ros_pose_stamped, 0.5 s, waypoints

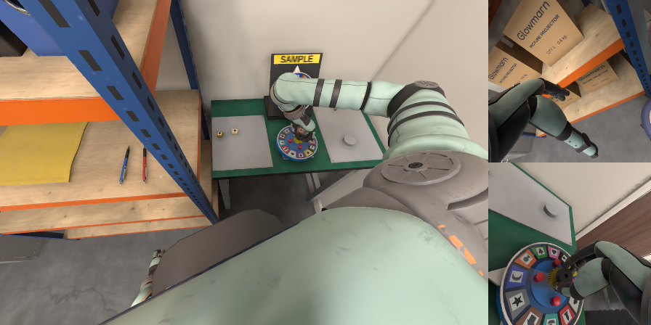R 348 -393 375, 0 0 -100, -78 -63 0, 21, tips 13 23 104, 20 57 106, 6 56 105. L 177 243 81, 0 0 -100, -100 0 0, 81, tips 13 10 103, 18 -89 104, 3 -90 105. Base. Camera 100 -30 903, 39 -22 -89, -42 -91 4
right_pose: {position: {x: 0.3481, y: -0.3933, z: 0.3746}, orientation: {x: 0.901, y: -0.433, z: -0.001, w: 0.001}}
right_gripper: {position: 0.0206}
right_thumb: {thumb_x: 0.0126, thumb_y: 0.0233, thumb_z: 0.1043}
right_index: {index_x: 0.0197, index_y: 0.0569, index_z: 0.1058}
right_middle: {middle_x: 0.0056, middle_y: 0.0560, middle_z: 0.1054}
left_pose: {position: {x: 0.1773, y: 0.2432, z: 0.0809}, orientation: {x: 0.707, y: -0.707, z: -0.002, w: 0.001}}
left_gripper: {position: 0.0806}
left_thumb: {thumb_x: 0.0127, thumb_y: 0.0104, thumb_z: 0.1033}
left_index: {index_x: 0.0178, index_y: -0.0890, index_z: 0.1043}
left_middle: {middle_x: 0.0034, middle_y: -0.0895, middle_z: 0.1052}
base: {forward: 0.0000, left: 0.0000, turn_left: 0.000}

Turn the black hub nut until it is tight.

right_pose: {position: {x: 0.3485, y: -0.3930, z: 0.3739}, orientation: {x: 0.789, y: -0.615, z: 0.001, w: 0.000}}
right_gripper: {position: 0.0051}
right_thumb: {thumb_x: 0.0135, thumb_y: 0.0338, thumb_z: 0.1024}
right_index: {index_x: 0.0189, index_y: 0.0502, index_z: 0.1044}
right_middle: {middle_x: 0.0055, middle_y: 0.0506, middle_z: 0.1035}
left_pose: {position: {x: 0.1774, y: 0.2431, z: 0.0810}, orientation: {x: 0.707, y: -0.707, z: -0.002, w: 0.002}}
left_thumb: {thumb_x: 0.0128, thumb_y: 0.0103, thumb_z: 0.1033}
left_middle: {middle_x: 0.0034, middle_y: -0.0895, middle_z: 0.1053}
